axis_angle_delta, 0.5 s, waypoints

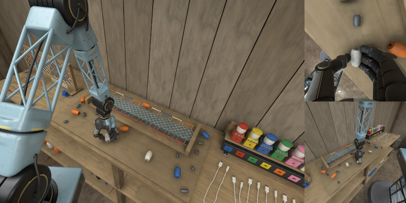R 516 -103 42, -1 3 -100, 42 -90 -4, 27, tips 0 -23 174, 30 22 177, 0 27 178, -30 22 177. Base. Camera -111 -324 878, 76 -4 -65, 1 -100 7

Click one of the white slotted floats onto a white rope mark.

position: 1.7 -2.1 4.8; rotation: -0.40 -0.08 0.91 0.3; gripper: 1.2; thumb: 0.0 3.3 -1.6; index: 0.0 -1.7 -0.5; middle: 0.0 -2.7 -0.9; ring: 0.0 -1.7 -0.6
base: 0.0 0.0 0.0
